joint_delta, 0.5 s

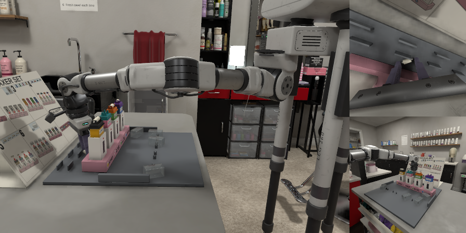R joints -35 98 104 65 70 84 -62, 856 16 28, -12 -8 -99, 56 -83 0, 36. Torso joints 580. Base. Camera 589 871 379, -3 -96 -26, -100 3 2

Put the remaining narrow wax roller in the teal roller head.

R500500500500500499500481
